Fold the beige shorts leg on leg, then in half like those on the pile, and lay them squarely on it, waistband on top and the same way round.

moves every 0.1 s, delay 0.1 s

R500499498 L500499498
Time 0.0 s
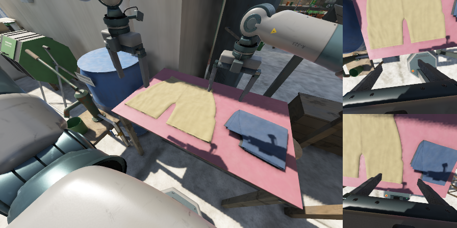C549 R560587356500600500587500450128e615533292 L460571359500600500587500450128e384489321 E530549

B502500504
B509499515
B518497530
B527496544
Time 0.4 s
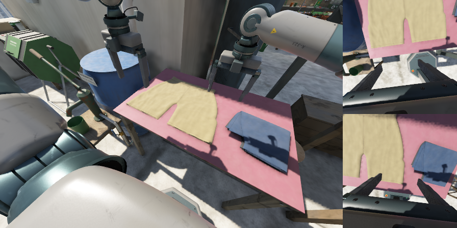C549 R560587356500600500587500450128e615533293 L460571359500600500587500450128e384489322 E530549

B534496555
B540495564
R500499499 L500499499 B543495570
B544495573
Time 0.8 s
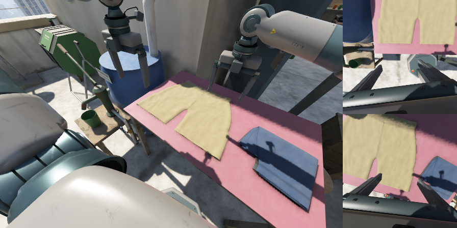C549 R560587357500600500587500450128e615533287 L459571359500600500587500450128e385489323 E530549

B544496572
B542496569
B537496562
B531496552
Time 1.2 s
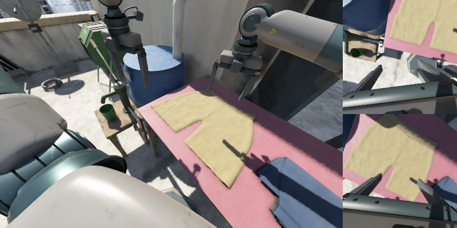C549 R560587356500600500587500450128e614533292 L459571359500600500587500450128e384489321 E530549

B523497539
B515498525
B506499511
hold
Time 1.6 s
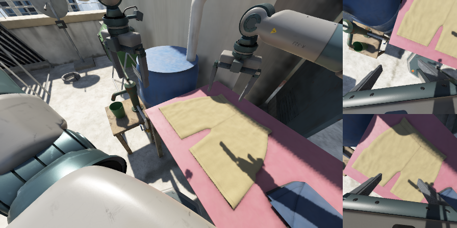C549 R560587356500600499587500450128e615532291 L459571358500600500587500450128e384489320 E530549

hold
hold
hold
hold
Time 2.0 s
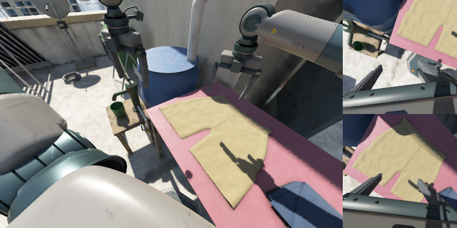C549 R560587356500600500587500450128e615533293 L460571359500600500587500450128e384489322 E530549

hold
hold
hold
E492501
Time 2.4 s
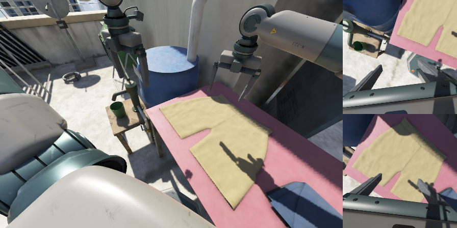C549 R560587356500600500587500450128e615533292 L460571359500600500587500450128e384489321 E530549

E468502
E435505
E403507
E383509
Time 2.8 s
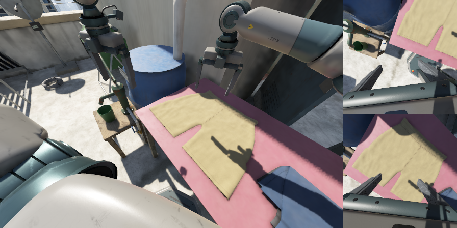C550 R540587364500600500593500464128e604532310 L440571351500600500593500465128e372489302 E521549

E381509
E396508
L501499499 E427506
hold
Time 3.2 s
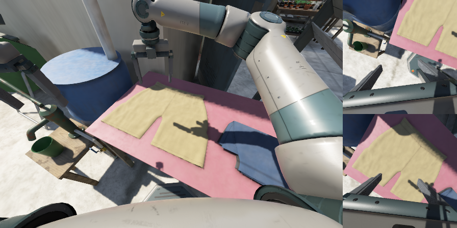C552 R481586370500600500600500507128e562532347 L396570315500600500600500507128e355488242 E496551

hold
hold
hold
hold
hold
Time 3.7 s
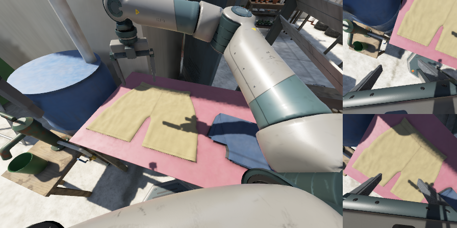C552 R462586366500600500598500521128e545532355 L386570300500600500598500521128e355488222 E488552

R502500500500500500460
R508505504500502500460
R516510509500503500460
R524515515500505500460
R528518518500506500460
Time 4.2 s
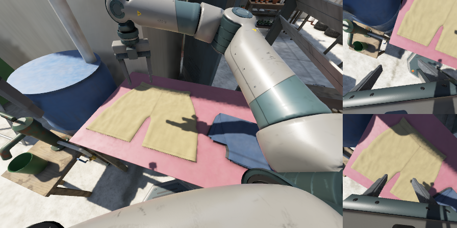C552 R463587367500600500598500520088e547533356 L386570300500600500598500521128e355488222 E488552

R532522520500507500500
R534524522500507500500
R537526524500508500500
R539527526500509500500
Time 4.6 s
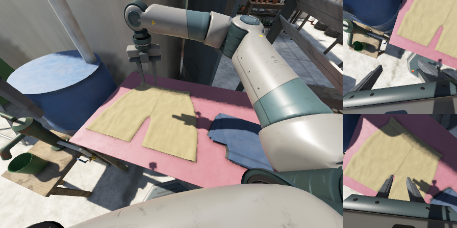C552 R472594373500600500599500513046e556538357 L386570300500600500598500521128e355488222 E488552

R542530527500509500500
R544530529501509500500
R545531529501510500500
R545531530501510500500
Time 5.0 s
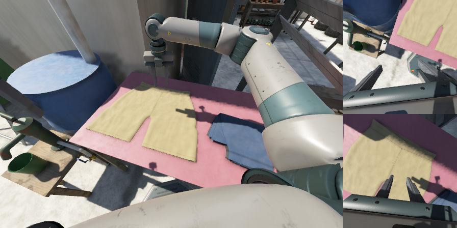C552 R485604382500600499600500503046e568544357 L386570300500600500598500521128e355488222 E488552

R545532530500510500500
R545532530500510500500
R544531529500510500500
R542529528501509500500
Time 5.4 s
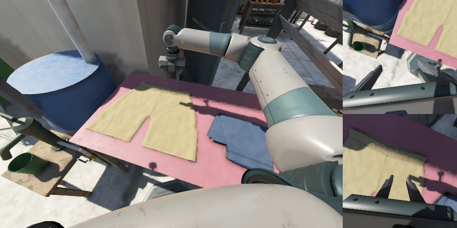C552 R500615393500600499600500491046e578551356 L385570300500600500598500521128e355488222 E488552

R540528526501508500500
R538526524501508500500
R535524522501508500500
R531521520501507500500
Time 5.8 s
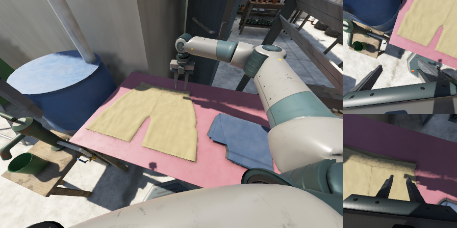C552 R516627404500600499598500479046e585556354 L385570300500600500598500521128e355488221 E488552

R527519518500506500500
R523516515500505500500
R516510510
hold
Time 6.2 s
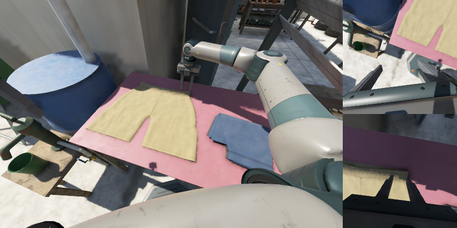C552 R526634411500600499596500472046e588560353 L385570300500600500598500521128e355488221 E488552

hold
hold
hold
hold
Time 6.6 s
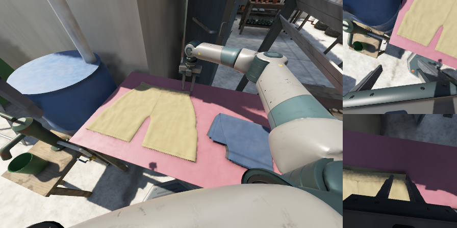C552 R528635412500600500595500470046e589561353 L385570300500600500598500521128e355488221 E488552

hold
R501498498
hold
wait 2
L497504495500500500460
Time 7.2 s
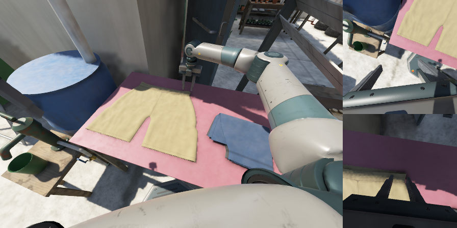C552 R528635412500600500596500470046e589561353 L385570300500600500598500521128e355488222 E488552

L493511491500500500460
L487520485500501500460
L483527480500501500460
L480534476500501500479
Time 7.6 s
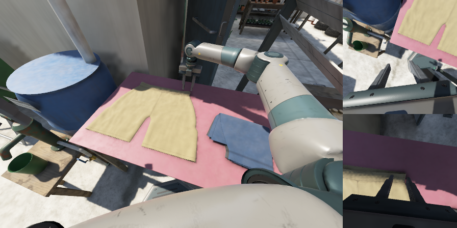C552 R528635412500600500595500470046e589560353 L383573298500600500598500521068e352491219 E488552

L479539474500502500500
L480543474
L481545474500502501500
L483546475500502501500
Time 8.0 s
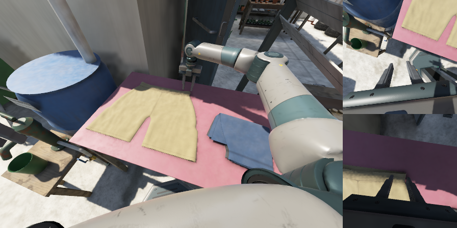C552 R528635412500600500595500470046e589561353 L375588289501600500598499519047e345506211 E488552

L485547475500502501500
L487548477500502501500
L491548479500503501500
L501543488499506501500
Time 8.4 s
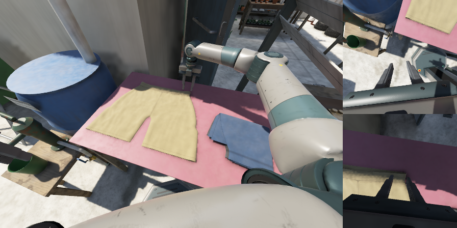C552 R528635412500600500595500470046e589561353 L370603282501600501599499517047e341520203 E488552

L512536497499507501500
L517524505500507500500
L516512506
L514504506500503500500
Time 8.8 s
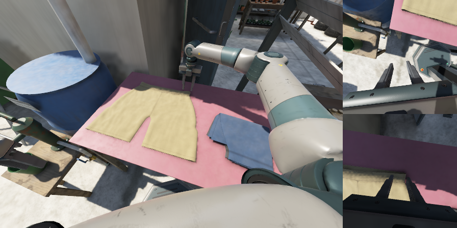C552 R528635412500600500595500470046e589561353 L373617280500600500600500509047e338528205 E488552

L513500505
L513500506e490568512
Re498498501 L512501505500501500500e494592514
L511501504e499595519
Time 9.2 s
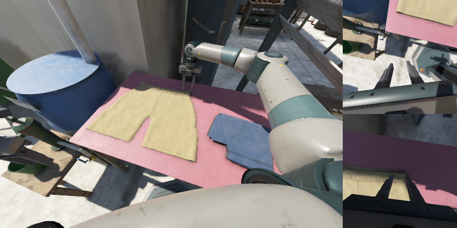C552 R528635412500600500595500470046e589560353 L377618283500600500600500507047e335542209 E488552

L511501504500501500500
L516501507500502501500
L524501511500503501500
L529502514500503501500
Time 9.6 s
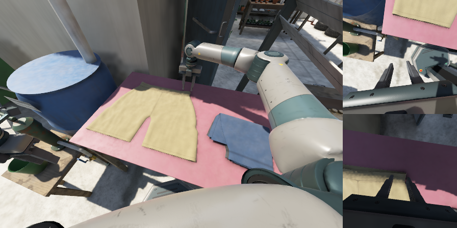C552 R528635412500600500595500470046e589560353 L382619285500600500600500505047e335569215 E488552

L534502517500503500500e513544557
L541502520500504500500e513532563
L548501522500504500500e513518568
L551502523500505500500e514506569
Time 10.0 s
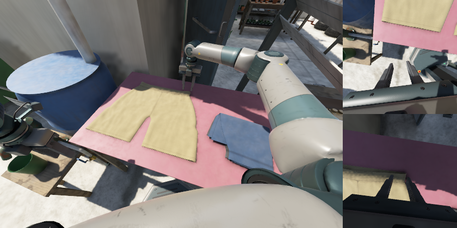C552 R528635412500600500595500470046e589560353 L394620291500600500600500501047e339585233 E488552

L553502521500505500500e515497567
L553503519500505500500e515491564
L554503516500505499500e519487563
L555504513500505499500e520483561
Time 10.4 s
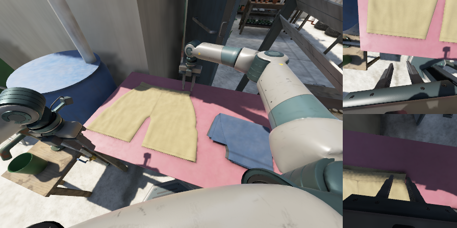C552 R528635412500600500595500470046e589560353 L412621299499600500600501496047e343585257 E488552

L555505510500504499500e524480560
L556505507501504499500e527475559
L556506505501504499500e529474557
L556506504500504499500e534472557
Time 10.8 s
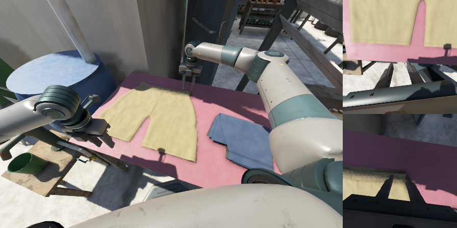C553 R528635412500600500595500470046e589560352 L431623303499600500600501490047e351579278 E488552

L555506504500504499500e541480555
L555506503500504499500e543482552
R500499499 L556507503500504499500e548491549
L556507502500503499500
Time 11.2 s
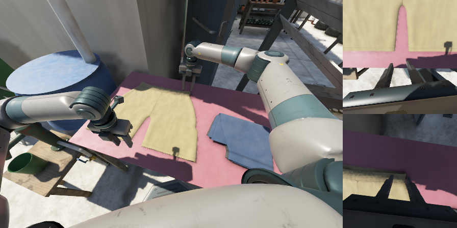C553 R528635411500600500595500470046e589560352 L450625304499600500599501486047e365571298 E488552

L556507500500503499500
L556506499500503500500
L556506498500504500500
L556506498500504499500
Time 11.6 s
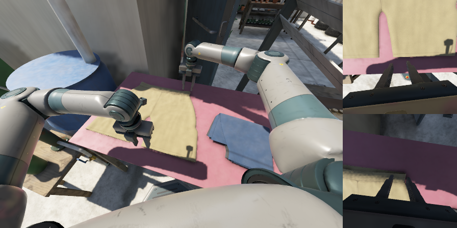C553 R528635411500600500595500470046e589560352 L469628305499600500598501482047e384571314 E488552

L555507496500504499500e556494526
L555507495501503499500e556489524
L554507493501503500500
L555507492500503499500
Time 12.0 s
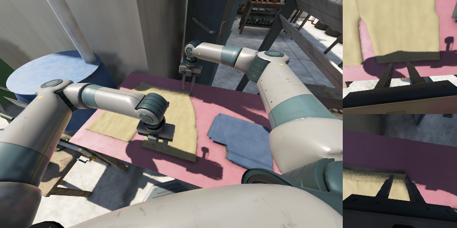C553 R528635411500600500595500470046e589560352 L488631304499600500597501478047e405571324 E488552

L555506491500504499500
L554507489500504499500
L552507487500504499500
L548506487
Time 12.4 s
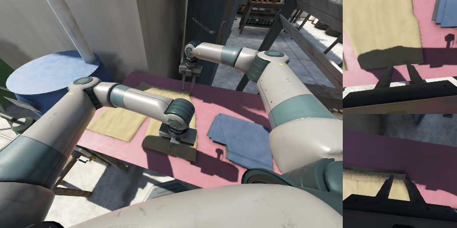C553 R528635411500600500595500470046e589560352 L507633301499600500596501473047e426572329 E488552

L541505488501502499500
L531503490501502499500
L521502493
hold
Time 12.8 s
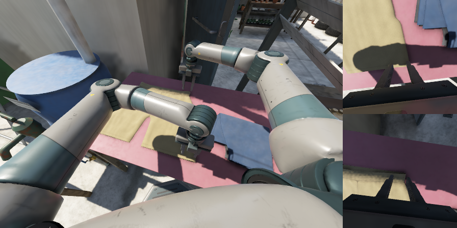C553 R527635411500600500595500470046e588560352 L521635298499600500596501471047e442574330 E488552

hold
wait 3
L500499498
L499498497
hold
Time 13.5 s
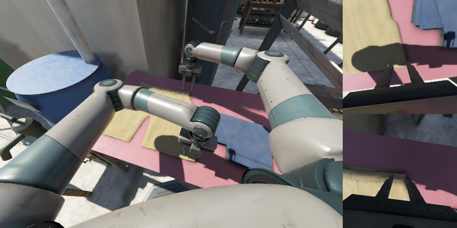C553 R527635411500600500595500470046e588560352 L523636297500600500596500470047e445574330 E488552

hold
hold
hold
R499501499 L499502499
R499504499 L499505499
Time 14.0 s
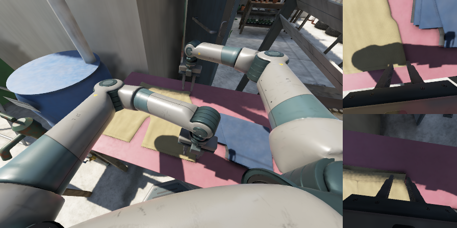C553 R527635411500600500595500470046e588560352 L522635297500600500596500470047e445574330 E488552

R499508498 L499508499
R498510498 L500511499
R498513498 L500514500
R498515498 L500515500
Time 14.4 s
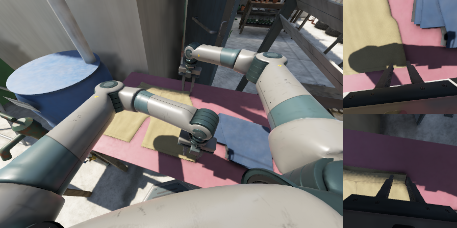C553 R527638411500600500595500470046e588561352 L522638297500600500596500470047e445576329 E488552

R499515498 L499515500
R498513499 L499513499
R498510499 L499511499
R498508498 L499508499
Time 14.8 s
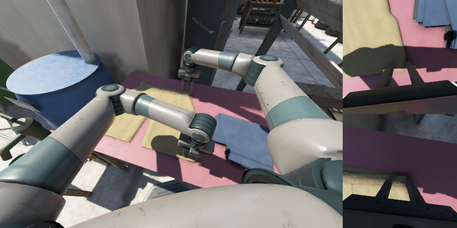C553 R527643411500600500595500470046e587564352 L522643297500600500596500470047e444579328 E488552

L500505499500500500500
hold
hold
L499501499500500500497
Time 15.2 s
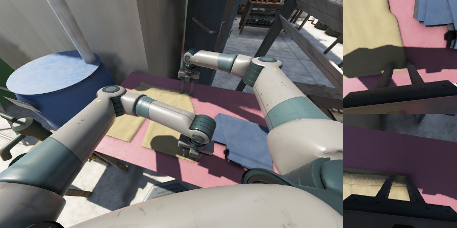C552 R526645411500600500595500470046e587565353 L523645297500600500596500470047e445580328 E488552

L499501499500500500496
hold
L500501499500500499503
hold
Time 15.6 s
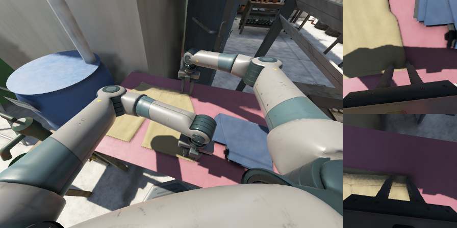C552 R526645411500600500595500470046e587565352 L522645297499600500596501470043e445580328 E488552

hold
hold
R498501499500500500497 L498501500500500500497
R496501500 L496501500
R495501500 L495501501500500499497
